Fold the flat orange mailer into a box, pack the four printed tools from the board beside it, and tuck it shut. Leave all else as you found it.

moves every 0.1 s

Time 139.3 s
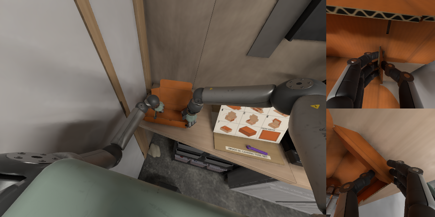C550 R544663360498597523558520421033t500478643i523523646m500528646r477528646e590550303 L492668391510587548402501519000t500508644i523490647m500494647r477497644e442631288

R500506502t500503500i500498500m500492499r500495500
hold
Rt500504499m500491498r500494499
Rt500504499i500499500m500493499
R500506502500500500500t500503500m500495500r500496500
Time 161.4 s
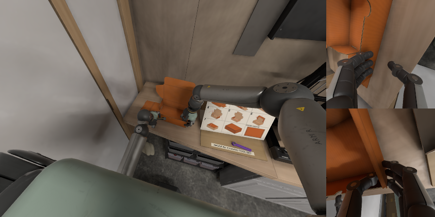C550 R544667358492600506581510443005t500494641i523511644m500517645r477506644e586555303 L488667363520585549487552415033t500526645i523475647m500475647r477475647e455639249

L503498498t500488497i500506499m500506499r500506499
L503498498t500498500i500502500m500502500r500502500
L503498498t500496500i500505500m500505500r500504500
L502498497i500504500m500504500r500504500
L502498497t500497500i500505500m500504500r500504500
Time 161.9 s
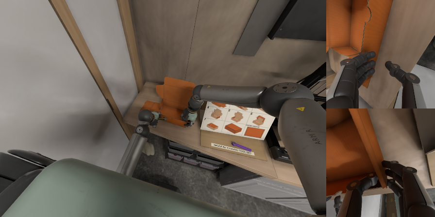C550 R544667358492600506581510443005t500494641i523511644m500517645r477506644e586555303 L490666362520585549487552415021t500519644i523481646m500481646r477480646e453639250

L502498497t500496500i500505500m500505500r500504500
L502498498t500496500i500504500m500504500r500504500
L502497500t500496500i500505500m500504500r500504500
L502497501t500496500i500505500m500505500r500504500
Lt500496500i500505500r500504500
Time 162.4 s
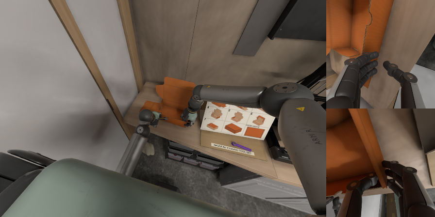C550 R544667358492600506581510443005t500494641i523511644m500517645r477506644e586555303 L491665361520585549487552415010t500514644i523487647m500487646r477486646e452639250

Lt500496500i500505500m500505500r500504500
Lt500496500i500505500m500505500r500504500
L499498496t500503500i500497500m500497500r500498500
L498495490i500495500
L498492490501500500500
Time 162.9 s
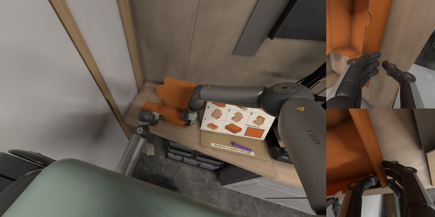C550 R544667358492600506581510443005t500494641i523511644m500517645r477506644e586555303 L490664359520585549487552415007t500513644i523489646m500489646r477488646e451639249

L499491496502500499500t500506500i500494500m500494500r500495500
L500488500504500499500t500503500i500496500m500497500r500497500
L501483500507500499500t500506500i500494500m500495500r500495500
L502476500510500499500t500503500i500497500m500497500r500497500
L503469501513500498500t500506500i500495500m500495500r500495500
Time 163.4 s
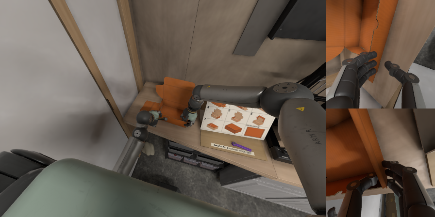C550 R543667358492600506581510443005t500494641i523510644m500517645r477506644e586555303 L491655359521579558488560421019t500519645i523482647m500483646r477483646e445639247

L503473501511500498500t500508500i500493500m500492500r500492500
L502487500506500499500t500509500i500491500m500491500r500491500
Lm500493500
Lr500496500
hold
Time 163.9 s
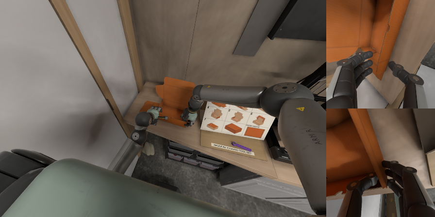C550 R544667358492600506581510443005t500494641i523510644m500517645r477506644e586555303 L492648359522572566489569428038t500528645i523473647m500473647r477473646e438639248

hold
hold
L500499500e496500504
Le488499508
Le485498509
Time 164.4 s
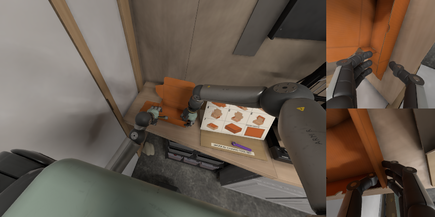C550 R544667358492600506581510443005t500494641i523510644m500517645r477506644e586555303 L491648360522572566489569428039t500529645i523473647m500472647r477472646e435638250

Li500501500m500501500e488497507
L494501508499502501500t500498500r500501500
L483503519498504503500t500501500r500500501
L478506524497505505500t500498500i500501500m500501500r500501500
L477507526497505505500t500500501e548499516
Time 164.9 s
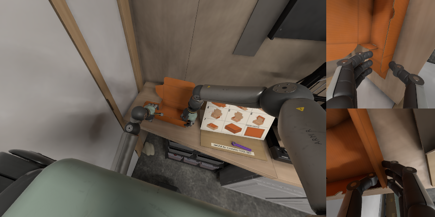C550 R544667358492600506581510443005t500494641i523510644m500517645r477506644e586555303 L485650367522575563483566427038t500529645i523473647m500473647r477473647e450639249

L475507527497505505500
L474506527497505505500r500501500
L484511519493504505500t500499500
L495519508488502506500t500493498i500504499m500503499r500503499
L499522502486500506500t500497499i500502500m500502500r500502500
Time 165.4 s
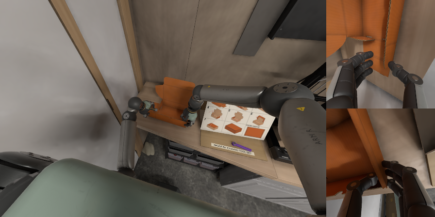C550 R544667358492600506581510443005t500494641i523510644m500517645r477506644e586555303 L475658378518585549471552420033t500526645i523475646m500475646r477475646e461637263

L500520500487500505500t500495500i500505500m500504500r500505500
L500515500492500503500t500496501m500504501
L501508500i500504500m500504500r500504500
Lt500496500i500505500m500505500r500505500
L500500499500500500500t500497499i500501500m500502500r500501500
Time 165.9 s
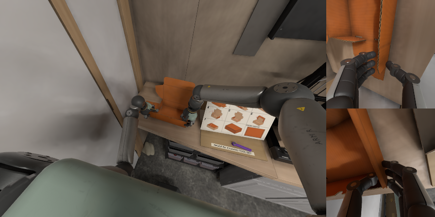C550 R544667358492600506581510443005t500494641i523510644m500517645r477506644e586555303 L475664378515590540469543415023t500521645i523481646m500480647r477481646e459636269

Lt500499500
Lt500496500i500502500m500503500r500502500
Lt500495500i500505500m500505500r500505500
Lt500495500m500505500
Lt500495500i500505500m500505500r500505500
Lt500495500i500505500m500505500r500505500
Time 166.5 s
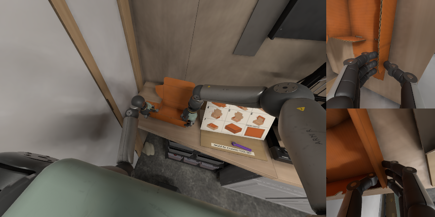C550 R544667358492600506581510443005t500494641i523510644m500517645r477506644e586555303 L475664378515590540469543415012t500515645i523485646m500486647r477485646e459636269

Lt500495500i500505500m500505500r500505500
Lt500495500i500505500m500505500r500505500
Lt500495500i500505500m500505500r500505500
Lt500497500i500505500m500505500r500505500
Lt500499500i500503500m500501500r500501500
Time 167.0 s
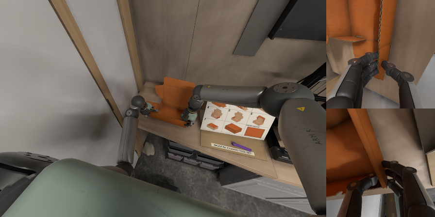C550 R544667358492600506581510443005t500494641i523510644m500517645r477506644e586555303 L475664378515590540469543415001t500511646i523492647m500492647r477491647e459636269

Lt500491496i500504498m500505498r500504498
Lt500483491i500507496m500508496r500508496
Lt500478488i500510495m500511495r500511495
Lt500480489m500511495
Li500510495
Lr500511495
Lm500511495
hold
L501499501501504502500
L502499502501511505500
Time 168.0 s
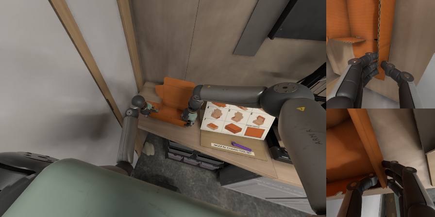C550 R544667358492600506581510443005t500494641i523510644m500517645r477506644e586555303 L475664378514591540467542416000t500508644i523493646m500493647r477492646e458636269

L503500502502515507500
L504500502502515508500
L504499502502515508500
L505499501502516508500
L506500501502516508500
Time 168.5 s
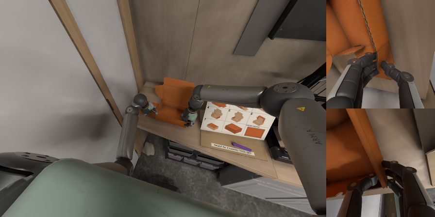C550 R544667358492600506582509443005t500495641i523510644m500517645r477506644e587555303 L477664379512592538436537432000t500508644i523492646m500493647r477492646e457635273

L506500501502515507500
L507499500502515507500
L508499500502516507500
L508500499501516508500
L508500499501516508500
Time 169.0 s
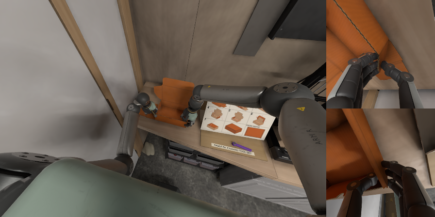C550 R544667358492600505582509443005t500495641i523509644m500517645r477507644e587555302 L479664380511593536415527455000t500508644i523494645m500493646r477491647e457634276

Ri500489497m500486496r500492497 L508499499502515507500t500482491i500508498m500512495r500513494
L508499498502515507500
L509500497502516507500
L509500498502516507500
L509499499501516506500
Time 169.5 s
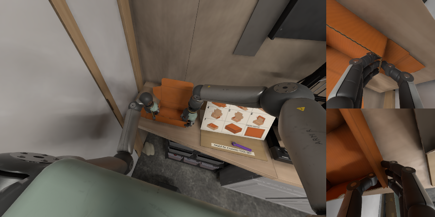C550 R544667358492600505582509443005t500494641i523509644m500517645r477507644e587555303 L483664380509593535403516482000t500508644i523495645m500493646r477491647e456633279

L510499499501516506500t500481490i500505498m500511495r500514493
L511499499502517507500
L510499499502517507500
L508499499501512504500
hold
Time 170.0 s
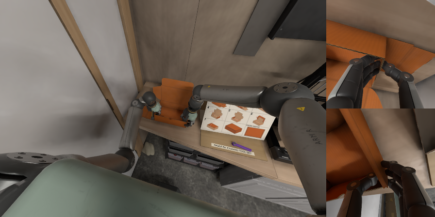C550 R544667358492600505582509443005t500494641i523509644m500517645r477507644e587555303 L486664380508594533401506509000t500509644i523496645m500494646r477491647e458632283

hold
L506499499501507502500
L509499498501514505500
L510499497502517506500
L510499497502517506500
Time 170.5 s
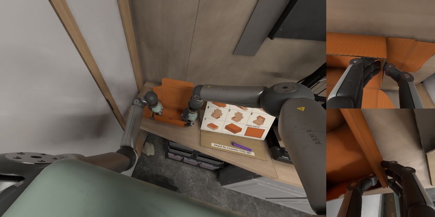C550 R544667358492600505582509443005t500494641i523509644m500517645r477507644e587555303 L489664379508594532405498530000t500509645i523496645m500494646r477491647e459631284

L510499496501517506500i500503499m500510496
L510499496501516505500t500485493i500502499m500507497r500511495
L508500496501511503500t500495498i500501500m500502499r500503499
Lt500500499i500500499m500499500r500498501
L505500498t500500499i500499499
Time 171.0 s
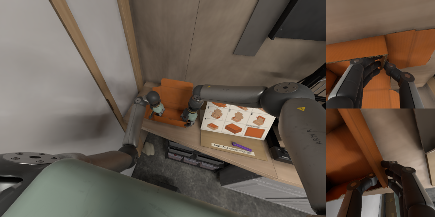C550 R544667358493600506582509443005t500495641i523509644m500517645r477507644e587555302 L491664378508595530412492547000t500511645i523496646m500494646r477492646e462630286

Lt500499499m500498500r500497501
Lt500499499i500498500r500497500
Lt500501499i500495500m500496500r500496500
Lt500506499i500489501m500493500r500493500
Lt500508500i500485502m500492501r500493500
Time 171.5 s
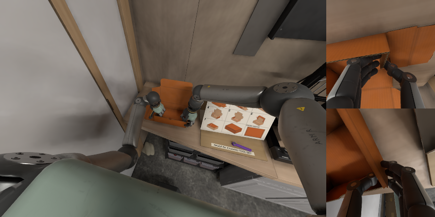C550 R543667358492600505582509443005t500494641i523508644m500517645r477507644e586555303 L492664378508595531412492547007t500514645i523493645m500490646r477487647e461630285

Lt500508500i500485502r500495500
Lt500506500i500487502r500498500
Li500491501m500498500
hold
Lt500496499i500501499m500503499r500503499
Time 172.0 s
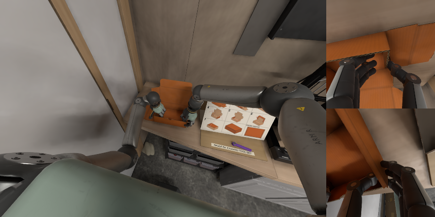C550 R543667358492600505582509443005t500494641i523508644m500517645r477508644e586555303 L492664378508595531412492547022t500523645i523477647m500483647r477483647e461630285

L500499499500499500500t500493498i500504499m500505499r500504499
L498496500500494498500t500494498m500502499r500502499
L496491501500489496500t500499500i500501500m500496500r500497500
L495486502500486495500t500507501i500496501m500489501r500491501
L494482502500484495500t500504502i500499501m500494501r500495501
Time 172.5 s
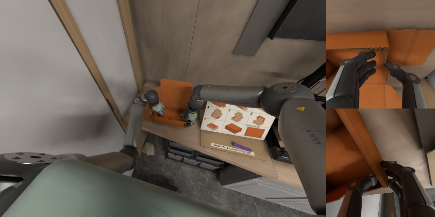C550 R543667358492600505582510443005t500494641i523508644m500517645r477508644e586555303 L490660379508594532405498531024t500522644i523479647m500480646r477480647e463630284

L492480502499483494500t500507501i500497500m500494500r500494500
L492481501499483494500t500502500i500499500m500498500r500498500
L492489498500483493500t500504500i500496500m500495500r500495500
L491497496500482493500t500507500i500493500m500493500r500493500
L491501495500483492500t500510500i500490500m500490500r500490500
